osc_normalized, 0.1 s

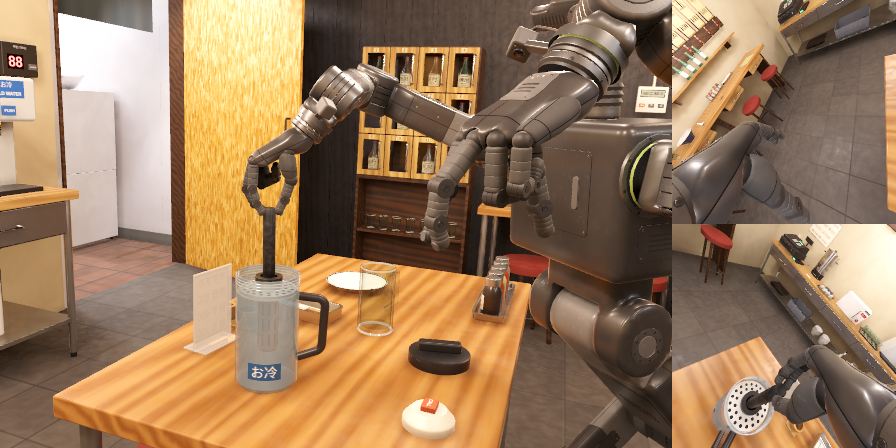R 559 -136 317, 1 1 -100, 97 -26 1, 14, tips 15 32 124, 24 61 126, 6 60 125, -10 43 56, -22 42 51. L 460 380 388, -1 0 -100, -99 -11 0, 96, tips 15 12 123, 23 -106 124, 6 -106 125, -10 -40 66, -21 -39 60. Base. Camera 740 802 483, -30 -93 -20, -95 30 4

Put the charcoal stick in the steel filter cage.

[0.004, 0.005, -0.104, 0.000, 0.000, 0.000, 1.00, 0.000, 0.000, 0.000, 0.000, 0.000, 0.000, 0.000, 0.000, 0.000, 0.000, 0.000, 0.000, 0.000, 0.000, 0.000, 0.000, 0.000, 0.000, 0.000, 0.000, 0.000, -1.00, 0.000, 0.000, 0.000, 0.000, 0.000, 0.000, 0.000, 0.000, 0.000, 0.000, 0.000, 0.000, 0.000, 0.000, 0.000, 0.000, 0.000, 0.000]
